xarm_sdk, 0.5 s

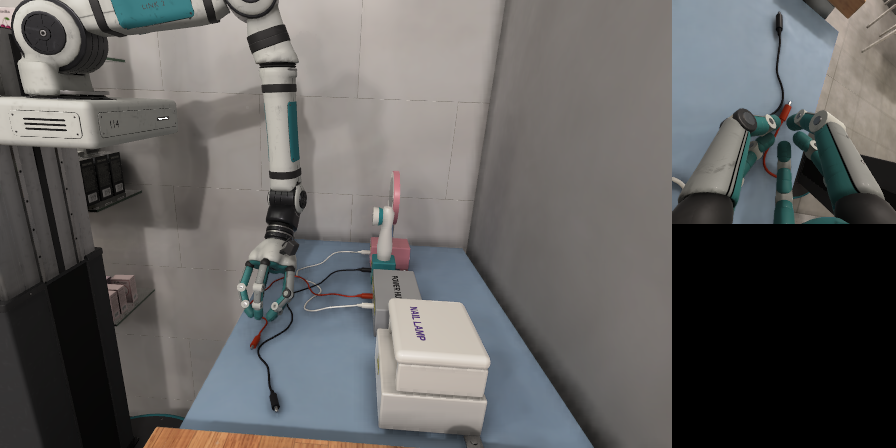R 438 -79 49, -9 -63 -77, -91 37 -19, 24, tips 0 -20 147, 19 -6 147, 12 16 147, -11 16 147, -19 -6 147. Base. Camera 610 -741 467, -4 95 -32, 100 6 4
arm.set_servo_cartesian([438.1, -79.3, 49.0, -166.1, -37.0, -120.8])
arm.set_gripper_position(128)
arm.move_thumb(0.0, -20.2, 146.6)
arm.move_index(18.5, -6.3, 146.5)
arm.move_middle(11.7, 15.8, 146.8)
arm.move_ring(-11.4, 16.1, 146.9)
arm.move_little(-19.2, -6.1, 146.5)
base.move(0.0, 0.0, 0.0)

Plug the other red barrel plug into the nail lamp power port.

arm.set_servo_cartesian([434.0, -110.0, 25.9, -166.0, -36.8, -118.6])
arm.set_gripper_position(129)
arm.move_thumb(0.0, -20.3, 146.6)
arm.move_index(18.9, -6.5, 146.7)
arm.move_middle(11.5, 15.4, 147.1)
arm.move_ring(-11.5, 16.4, 147.0)
arm.move_little(-19.4, -6.0, 146.5)
